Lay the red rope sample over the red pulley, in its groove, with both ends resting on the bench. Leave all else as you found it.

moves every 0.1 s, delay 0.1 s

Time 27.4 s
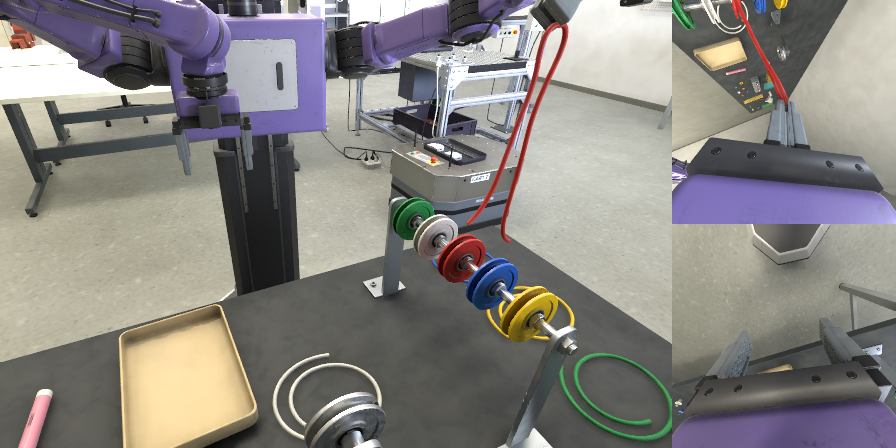C532 R452575412500600500597500524094e370500414 L551510349446556437536448423003e569515458

hold
hold
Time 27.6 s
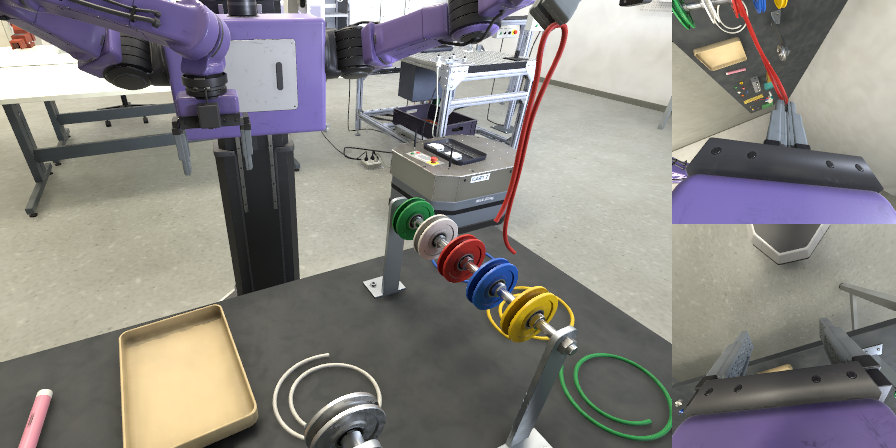C532 R452575412500600500597500524094e370500414 L551510349446556437536448423003e569515458

hold
hold
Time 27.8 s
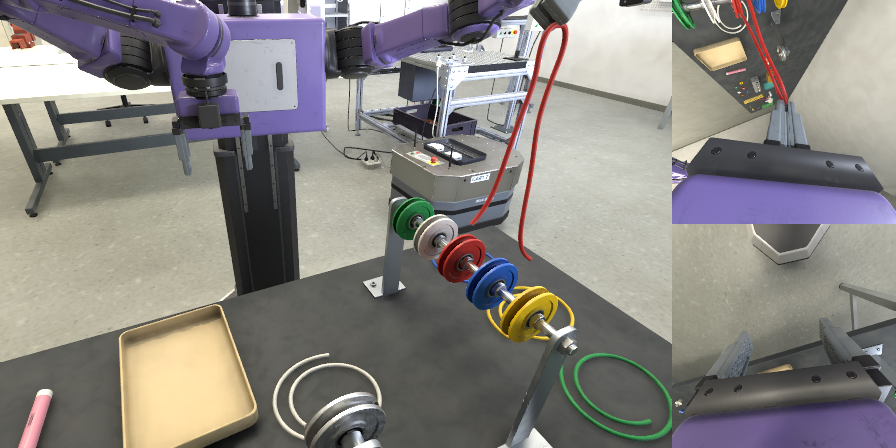C532 R452575412500600500597500524094e370500414 L551510349446556437536448423003e569515458

hold
hold
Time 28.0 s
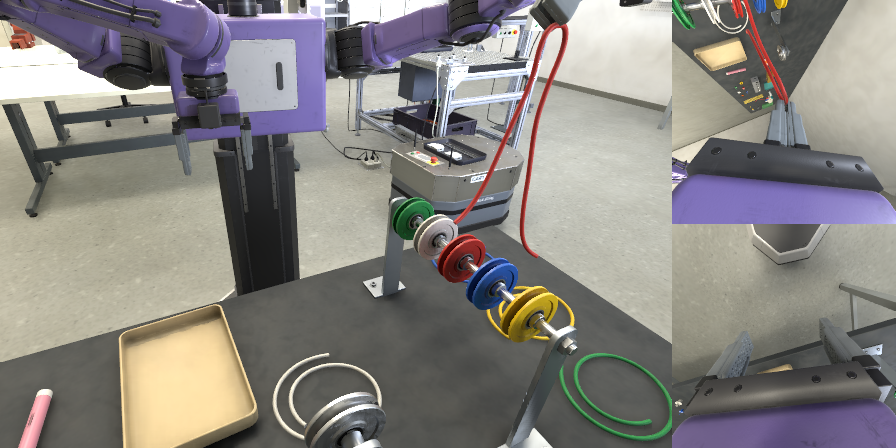C532 R452575412500600500597500524094e370500414 L551510349446556437536448423003e569515458

hold
hold
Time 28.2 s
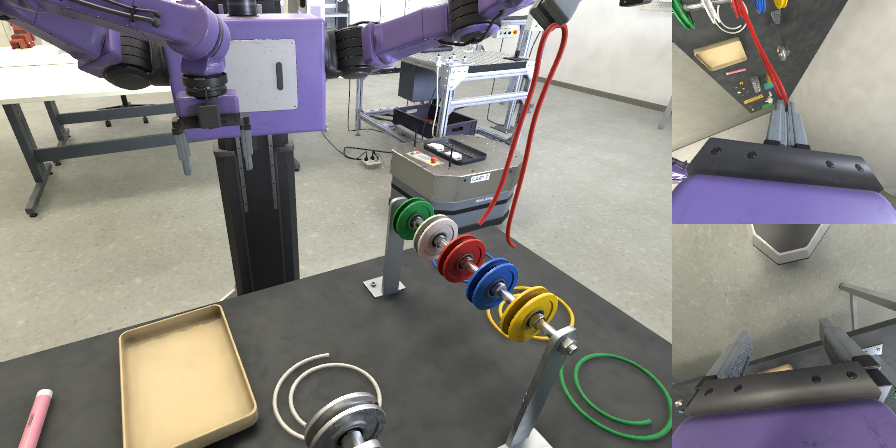C532 R452575412500600500597500524094e370500414 L551510349446556437536448423003e569515458

hold
hold
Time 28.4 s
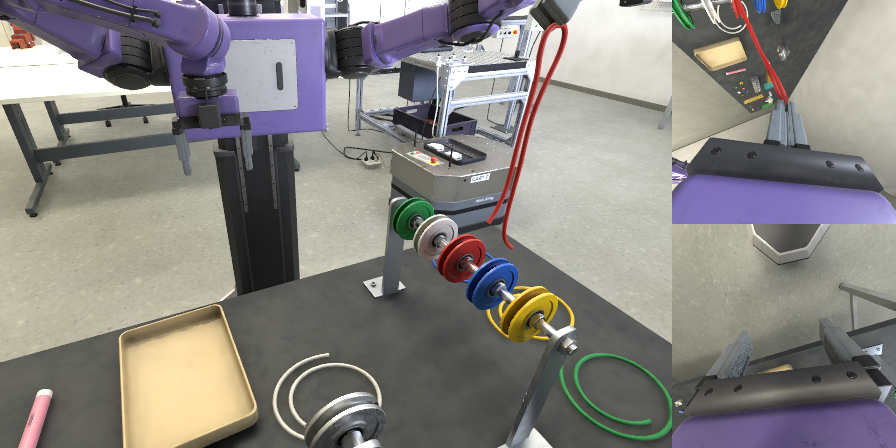C532 R452575412500600500597500524094e370500414 L551510349446556437536448423003e569515458

hold
hold
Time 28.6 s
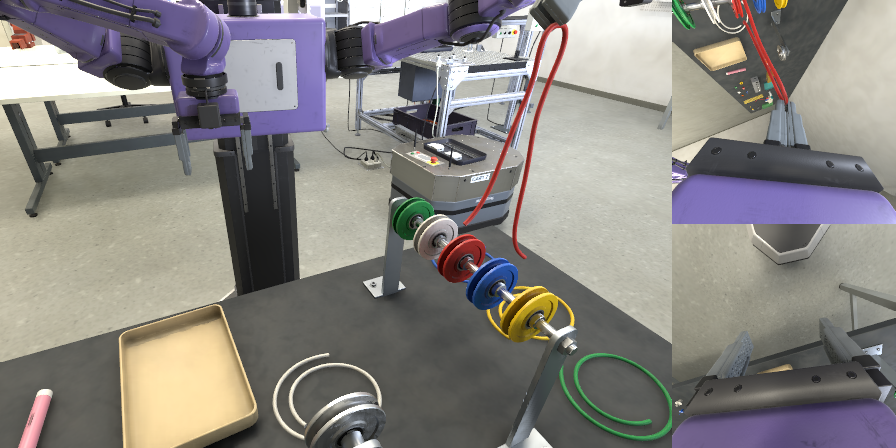C532 R452575412500600500597500524094e370500414 L551510349446556437536448423003e569515458

hold
hold
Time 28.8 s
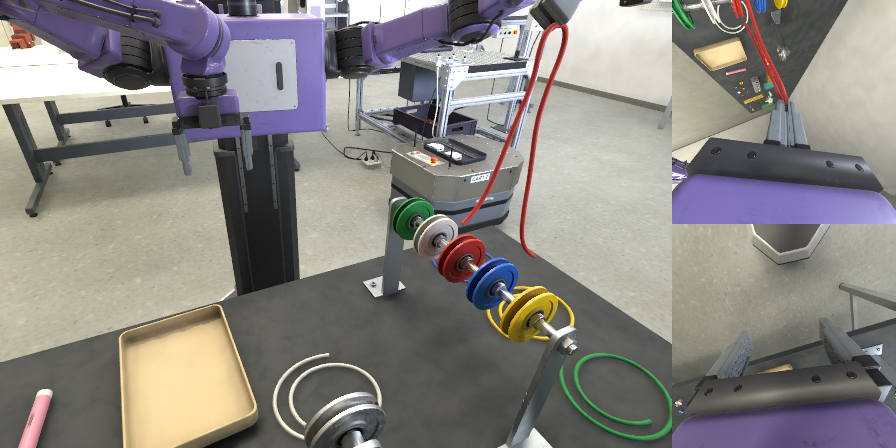C532 R452575412500600500597500524094e370500414 L551510349446556437536448423003e569515458

hold
hold
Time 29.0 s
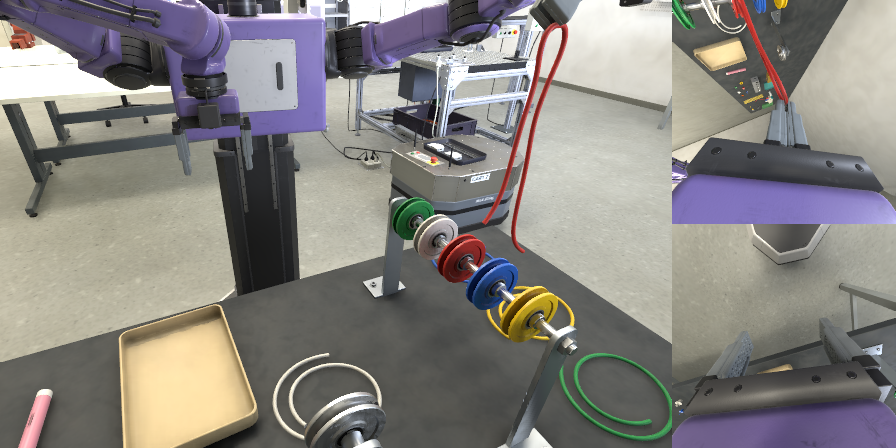C532 R452575412500600500597500524094e370500414 L551510349446556437536448423003e569515458

hold
hold
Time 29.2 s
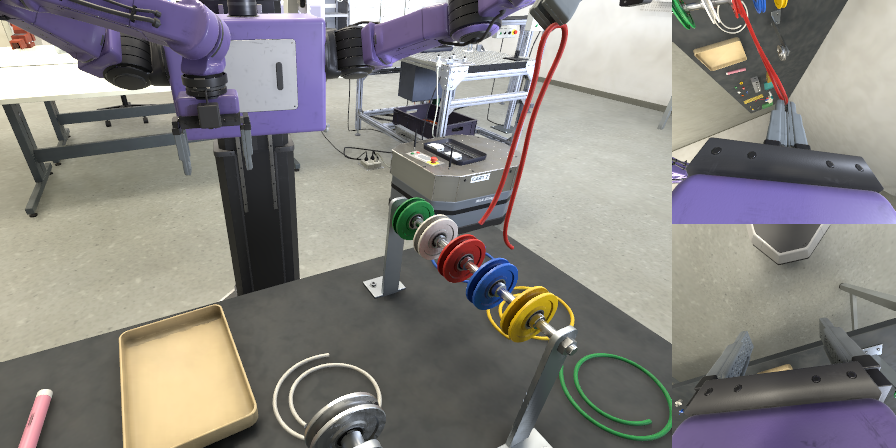C532 R452575412500600500597500524094e370500414 L551510349446556437536448423003e569515458

hold
hold
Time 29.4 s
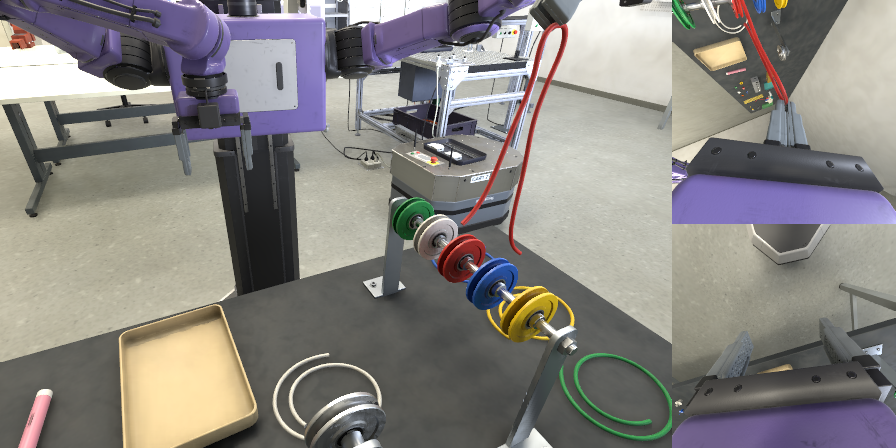C532 R452575412500600500597500524094e370500414 L551510349446556437536448423003e569515458

hold
hold
